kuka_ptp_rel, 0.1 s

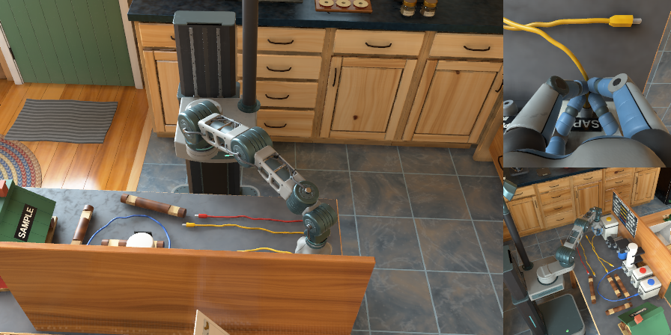R joints -2 -39 65 44 1 71 -4, 627 359 57, 0 -1 -100, 71 70 -1, 4, tips 0 -8 157, 12 0 158, 0 16 155, -16 0 155. Torso joints 591. Base. Camera 1458 171 1401, -68 0 -73, -1 100 1

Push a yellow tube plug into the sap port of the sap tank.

PTP_REL {A1 -0.13, A2 -0.01, A3 0.11, A4 -0.01, A5 0.02, A6 -0.09, A7 0.12}
GRIP(0.0)
SET_ring({ring_x 0.0, ring_y 0.0, ring_z 1.0})
